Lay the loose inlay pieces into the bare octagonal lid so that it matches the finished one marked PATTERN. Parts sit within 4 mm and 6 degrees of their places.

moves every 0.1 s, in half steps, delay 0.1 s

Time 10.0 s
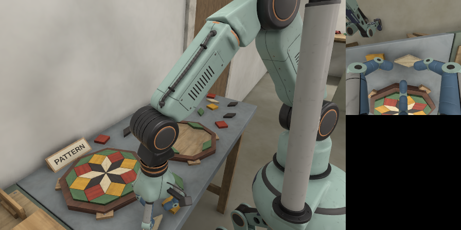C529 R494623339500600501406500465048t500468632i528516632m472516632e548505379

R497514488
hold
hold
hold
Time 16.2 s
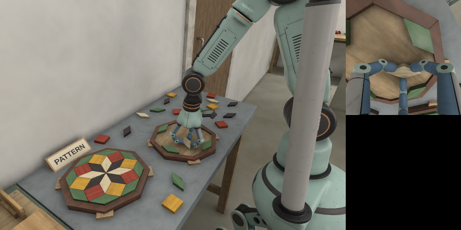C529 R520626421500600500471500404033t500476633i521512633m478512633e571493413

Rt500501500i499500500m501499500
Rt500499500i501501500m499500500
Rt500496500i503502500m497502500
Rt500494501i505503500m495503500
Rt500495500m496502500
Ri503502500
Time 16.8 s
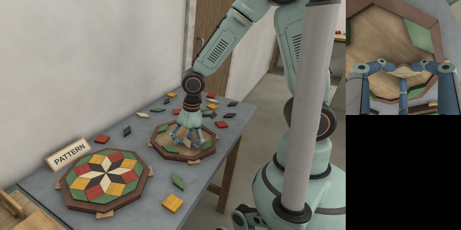C529 R520626421500600500471500404039t500473633i523513633m476514633e571493413

hold
R500498500
R500492500
R498484500500502500500
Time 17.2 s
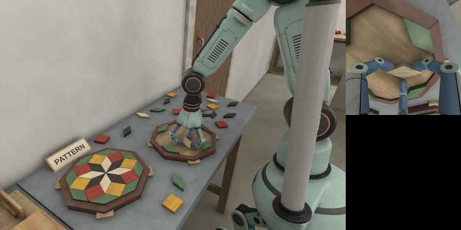C529 R520626421500600500471500404044t500470633i526515633m474514633e571493413

R494476508500510500500m500501500
R484472519498522500500
R465476540498546500500
R447484559500568500500
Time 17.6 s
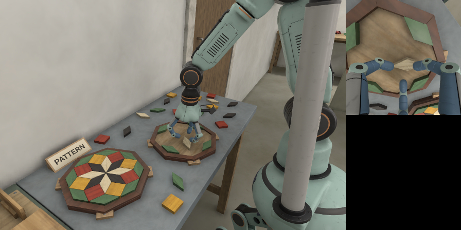C529 R517620423499600500459500409045t500470633i526515633m474515633e573492413

R435490570500580500500
R434494574500584502500
R436496574500586502500
R436498572500586502500
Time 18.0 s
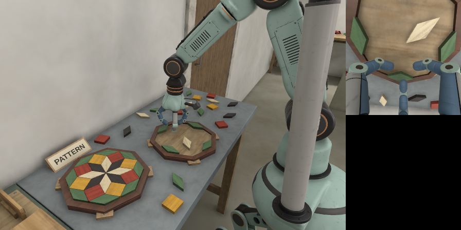C529 R503618438499600500414500448045t500470633i526515633m474515633e566496417

R434500573500584502500
R434502573500584502500
R436500572501584504500
R436500572501586504500
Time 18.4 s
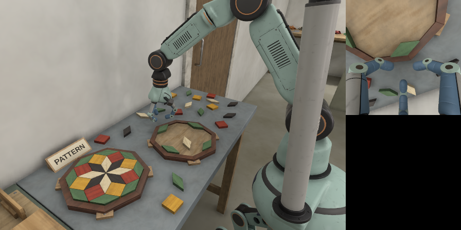C529 R489618454499600501401499510045t500470633i526515633m474515633e556504424

R438506572499584504500
R438516572499582502500
R444524562499574502500
R455530551501560504500
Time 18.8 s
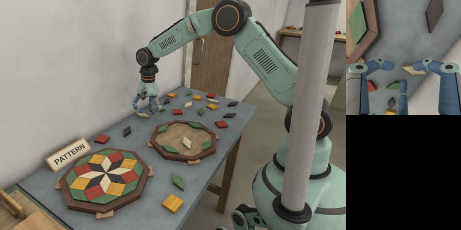C529 R475620470499600501425499566045t500470633i526515633m474515633e546516432

R471528532501540504500
R486522516500520502500
R493512506
R498506500
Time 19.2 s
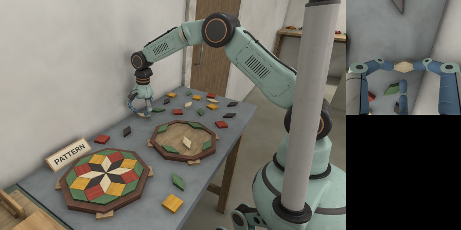C529 R470626476498600501444498583045t500470633i526515633m474515633e540525437

hold
R500500500
hold
hold
R500508498
